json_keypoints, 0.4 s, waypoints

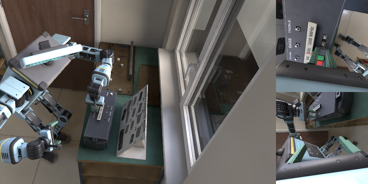R 394 -327 232, -5 85 -52, 37 -47 -80, 108. L 472 -25 133, 0 -1 -100, -96 -26 1, 23. Base. Camera 939 -900 1461, -15 65 -75, 92 36 13
{"right": {"points": [399.4, -429.4, 294.9, 370.0, -297.1, 283.8, 417.3, -357.3, 181.0]}, "left": {"points": [472.3, -23.8, 253.1, 450.8, -30.4, 133.2, 492.8, -18.9, 133.0]}, "base": [0.0, 0.0, 0.000]}

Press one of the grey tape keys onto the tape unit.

{"right": {"points": [399.5, -429.4, 294.9, 370.0, -297.1, 283.8, 417.3, -357.3, 180.9]}, "left": {"points": [471.8, -24.7, 247.0, 454.8, -29.5, 127.0, 488.9, -19.9, 127.0]}, "base": [0.0, -0.1, 0.000]}
